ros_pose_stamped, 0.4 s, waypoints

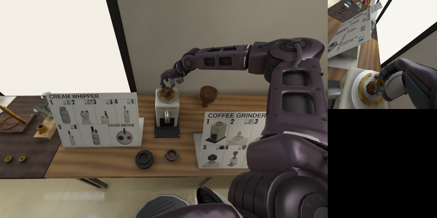R 560 -224 262, -1 -1 -100, 81 59 -1, 15, tips 13 25 104, 20 52 105, 6 53 105, -8 34 48, -18 34 43. Base. Head -22 51. Camera 122 -31 702, 58 -23 -78, -37 -93 0
pose: {position: {x: 0.5602, y: -0.2239, z: 0.2617}, orientation: {x: -0.455, y: -0.891, z: 0.004, w: 0.002}}
gripper: {position: 0.0150}
thumb: {thumb_x: 0.0132, thumb_y: 0.0248, thumb_z: 0.1039}
index: {index_x: 0.0201, index_y: 0.0518, index_z: 0.1052}
middle: {middle_x: 0.0057, middle_y: 0.0531, middle_z: 0.1053}
ring: {ring_x: -0.0083, ring_y: 0.0341, ring_z: 0.0479}
little: {little_x: -0.0181, little_y: 0.0341, little_z: 0.0434}
base: {forward: 0.0000, left: 0.0000, turn_left: 0.000}
head: {pan: -0.381, tilt: 0.894}

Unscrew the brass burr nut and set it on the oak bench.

pose: {position: {x: 0.5606, y: -0.2244, z: 0.2620}, orientation: {x: -0.110, y: -0.994, z: 0.001, w: -0.001}}
gripper: {position: 0.0006}
thumb: {thumb_x: 0.0150, thumb_y: 0.0472, thumb_z: 0.0952}
index: {index_x: 0.0179, index_y: 0.0401, index_z: 0.1008}
middle: {middle_x: 0.0050, middle_y: 0.0418, middle_z: 0.1001}
ring: {ring_x: -0.0084, ring_y: 0.0338, ring_z: 0.0484}
little: {little_x: -0.0179, little_y: 0.0341, little_z: 0.0434}
